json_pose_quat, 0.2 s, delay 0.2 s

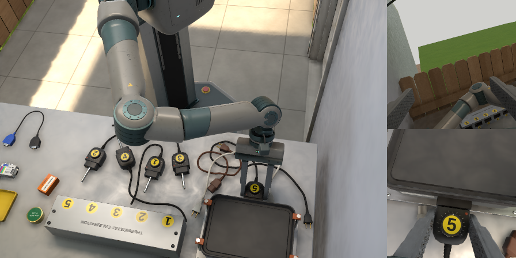R 691 -281 47, 28 -39 -88, -81 -58 1, 54. L 384 -20 597, 36 -93 -7, -93 -35 -10, 128. Camera 1021 -698 1133, -47 33 -82, 67 74 -8
{"right": {"position": [0.691, -0.281, 0.047], "rotation": [0.116, 0.862, -0.441, 0.220], "gripper": 0.054}, "left": {"position": [0.384, -0.020, 0.597], "rotation": [0.358, 0.582, -0.444, 0.580], "gripper": 0.128}}

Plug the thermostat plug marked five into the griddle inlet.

{"right": {"position": [0.691, -0.280, 0.048], "rotation": [0.118, 0.861, -0.440, 0.227], "gripper": 0.044}, "left": {"position": [0.384, -0.022, 0.597], "rotation": [0.357, 0.582, -0.444, 0.580]}}
